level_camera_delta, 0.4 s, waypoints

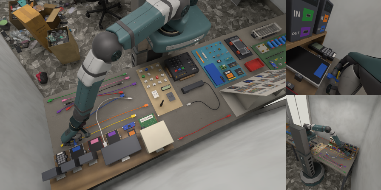R -348 862 58, 7 95 -29, -92 -5 -39, 1, tips 17 34 107, 19 57 109, 7 45 63. Base. Camera 1690, 3 93 38, 100 -3 0

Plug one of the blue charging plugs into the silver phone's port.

R501501498500500500499t504523485i505478484m500500500 B500500500
